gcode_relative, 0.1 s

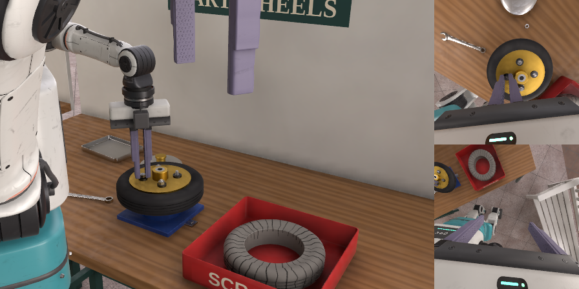R 280 -277 492, 0 0 -100, 0 -100 0, 128. L 359 244 118, 0 0 -100, 98 -22 0, 12. Base. Camera 53 -747 620, 41 82 -39, 90 -44 1

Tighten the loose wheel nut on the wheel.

T2 G91 G1 X0.4 Y0.8 Z0.0 A0.0 B0.0 C-12.4 S0.0
